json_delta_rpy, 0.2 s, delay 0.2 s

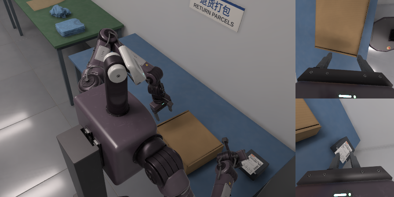R 586 -279 972, 78 -4 -63, 54 -46 70, 31. L 441 153 1010, 24 -14 -96, -97 2 -25, 82. Base. Camera -237 -498 2042, 46 55 -70, 78 -62 4

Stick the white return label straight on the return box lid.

{"right": {"position": {"x": 0.8, "y": -6.5, "z": -9.8}, "rotation": {"roll": -3.5, "pitch": -4.1, "yaw": 2.9}}}
